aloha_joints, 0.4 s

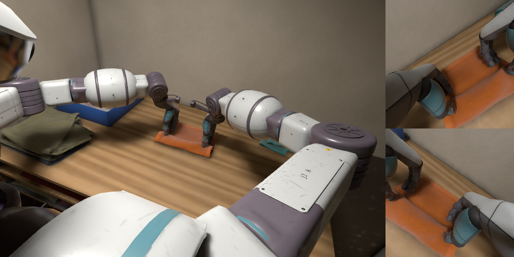R joints 103 31 -101 83 73 -59 53, 808 -66 39, -27 4 -96, 96 11 -26, 29, tips 21 33 153, 30 83 155, 6 82 155. L joints 89 35 -78 85 60 -72 50, 806 115 40, -26 -5 -96, -96 4 26, 29, tips 21 -33 153, 29 -82 155, 6 -83 154. Torso joints 517. Base. Camera 19 -249 683, 77 24 -58, 36 -93 9
[1.545, 0.616, -1.365, 1.484, 1.053, -1.256, 0.876, 0.24, 0.021, -0.033, 0.153, 0.029, -0.082, 0.155, 0.006, -0.083, 0.154, 1.800, 0.541, -1.759, 1.444, 1.269, -1.036, 0.932, 0.24, 0.021, 0.033, 0.153, 0.030, 0.083, 0.155, 0.006, 0.082, 0.155, 0.517, 0.000, 0.000, 0.000]

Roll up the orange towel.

[1.527, 0.640, -1.367, 1.535, 0.959, -1.193, 0.908, 0.24, 0.021, -0.033, 0.153, 0.029, -0.083, 0.154, 0.005, -0.082, 0.154, 1.795, 0.564, -1.769, 1.498, 1.146, -0.979, 0.992, 0.25, 0.021, 0.033, 0.154, 0.030, 0.083, 0.154, 0.005, 0.083, 0.154, 0.516, 0.000, 0.000, 0.000]
